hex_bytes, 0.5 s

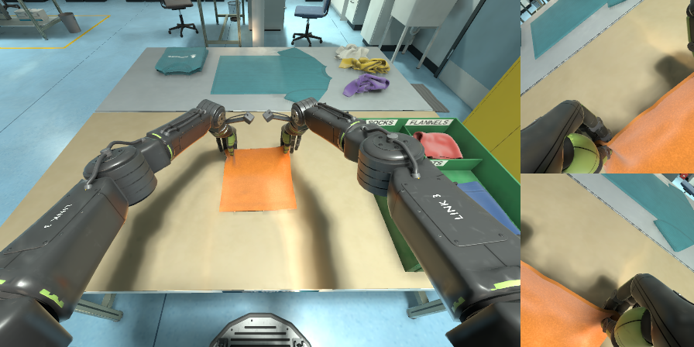R 90 566 579, -8 97 -21, -5 21 98, 0, tips 12 48 121, 21 55 125, 2 57 126, -12 50 122, -27 51 110. L -99 568 570, 8 97 -22, -5 -21 -98, 0, tips 10 -49 121, 20 -53 125, 4 -57 126, -12 -50 122, -28 -52 109. Base. Head 0 50. Camera 1439, 0 77 64, 100 0 0

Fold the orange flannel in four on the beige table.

8107EB7FC800800800FFF8008008008008008008008008008008008008008008008028067F7800800800FFF800800800800800800800800800800800800800800800800800800800800
